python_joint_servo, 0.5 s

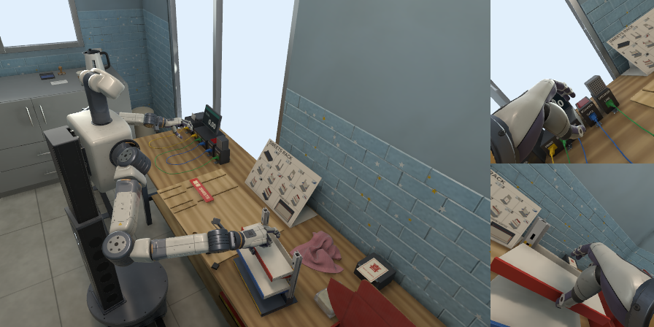R joints 122 134 -110 98 101 -32 -34, 329 -714 242, 52 -15 -84, 81 -23 54, 96, tips 15 -9 124, 24 102 125, 6 102 125, -10 40 66, -22 39 60. L joints 26 64 -41 112 25 -16 44, 588 239 192, 53 -31 -79, -73 31 -61, 64, tips 15 -7 124, 24 -86 126, 6 -87 125, -10 -40 66, -22 -39 60. Torso joints 743. Base. Camera -315 -1251 1176, 57 60 -57, 75 -66 6
right.servo_j([2.133, 2.344, -1.920, 1.710, 1.761, -0.557, -0.597])
right.gripper.move(0.096)
right.move_thumb(0.015, -0.009, 0.124)
right.move_index(0.024, 0.102, 0.125)
right.move_middle(0.006, 0.102, 0.125)
right.move_ring(-0.010, 0.040, 0.066)
right.move_little(-0.022, 0.039, 0.060)
left.servo_j([0.447, 1.125, -0.723, 1.963, 0.436, -0.287, 0.771])
left.gripper.move(0.064)
left.move_thumb(0.015, -0.007, 0.124)
left.move_index(0.024, -0.086, 0.126)
left.move_middle(0.006, -0.087, 0.125)
left.move_ring(-0.010, -0.040, 0.066)
left.move_little(-0.022, -0.039, 0.060)
torso.move(0.743)
base.move(0.000, 0.000, 0.000)

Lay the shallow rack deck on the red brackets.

right.servo_j([2.087, 2.406, -1.832, 1.769, 1.782, -0.610, -0.596])
right.gripper.move(0.093)
right.move_thumb(0.015, -0.007, 0.125)
right.move_middle(0.007, 0.102, 0.125)
right.move_ring(-0.010, 0.040, 0.065)
right.move_little(-0.021, 0.039, 0.060)
left.move_little(-0.021, -0.039, 0.060)
